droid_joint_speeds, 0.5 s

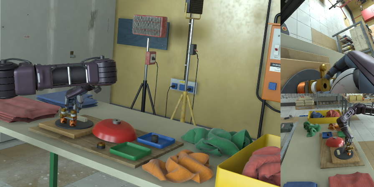R joints 96 35 -103 82 135 -69 -101, 497 -54 105, 19 17 -97, -67 74 0, 11, tips 12 22 105, 13 56 106, 5 36 62, -8 34 55, -18 33 50. Torso joints 564. Base. Camera -644 -1062 505, 84 51 -20, 53 -84 7

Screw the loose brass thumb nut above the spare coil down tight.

[0.51, 0.17, -0.67, 0.79, -0.74, 1.30, 1.99, 1.00, 0.003, 0.023, -0.009, 0.004, -0.028, -0.010, 0.000, 0.001, -0.009, 0.000, 0.000, -0.005, 0.001, 0.000, -0.005, 0.002, 0.000, 0.000, 0.000]
